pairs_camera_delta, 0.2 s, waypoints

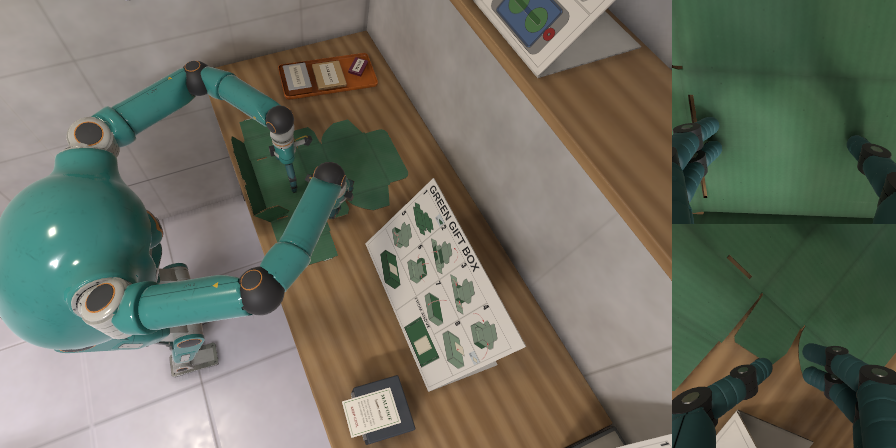R 13 -63 1215, 12 17 98, 40 -91 11, 26, tips 0 -19 144, 12 24 147, -12 24 147. L -147 -161 1343, -1 46 89, 33 84 -43, 112, tips 0 65 145, 12 -64 147, -12 -64 147. Base. Camera 1979, 3 -47 -88

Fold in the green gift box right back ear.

R: position x=+0 y=-1 z=+2 rotation rx=+0.1 ry=-0.1 rz=+0.0 grip=+6 thumb thumb_x=+0 thumb_y=-6 thumb_z=+2 index index_x=+0 index_y=+0 index_z=+0 middle middle_x=+0 middle_y=+0 middle_z=+0 | L: position x=-4 y=+6 z=+15 rotation rx=+1.4 ry=-0.8 rz=+1.1 grip=-15 thumb thumb_x=+0 thumb_y=-7 thumb_z=+2 middle middle_x=+0 middle_y=+11 middle_z=+1 | base forward=+0 left=+0 turn_left=+0.0
